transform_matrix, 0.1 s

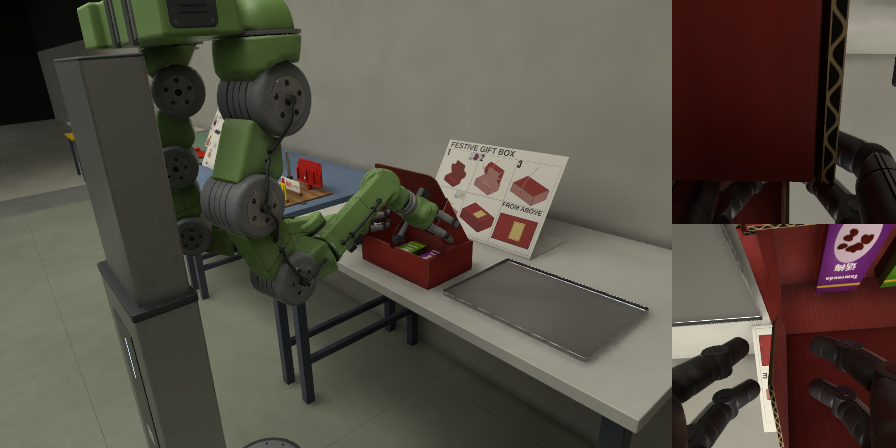R 568 -144 146, 79 -2 -61, 5 100 3, 43, tips 18 -33 146, 18 26 147, -18 27 147, -18 -27 147. L 585 89 118, 99 -2 -11, 3 100 2, 0, tips 18 8 146, 18 -5 145, -18 -5 145, -18 8 146. Base. Camera -281 -884 598, 54 76 -36, 80 -60 -7
right matrix: -0.610 0.054 0.791 0.568 0.059 0.998 -0.023 -0.144 -0.791 0.032 -0.612 0.146; gripper: 0.043; thumb: 0.018 -0.033 0.146; index: 0.018 0.026 0.147; middle: -0.018 0.027 0.147; ring: -0.018 -0.027 0.147
left matrix: -0.111 0.027 0.994 0.585 0.021 0.999 -0.025 0.089 -0.994 0.018 -0.111 0.118; gripper: 0.000; thumb: 0.018 0.008 0.146; index: 0.018 -0.005 0.145; middle: -0.018 -0.005 0.145; ring: -0.018 0.008 0.146
base: 0.000 0.000 0.000

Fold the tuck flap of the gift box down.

right matrix: -0.612 0.053 0.789 0.543 0.059 0.998 -0.021 -0.145 -0.789 0.034 -0.613 0.154; gripper: 0.054; thumb: 0.018 -0.035 0.146; index: 0.018 0.035 0.147; middle: -0.018 0.035 0.147; ring: -0.018 -0.035 0.147
left matrix: -0.110 0.028 0.994 0.585 0.021 0.999 -0.025 0.089 -0.994 0.018 -0.110 0.118; thumb: 0.018 -0.012 0.135; index: 0.018 0.022 0.128; middle: -0.018 0.023 0.127; ring: -0.018 -0.023 0.127
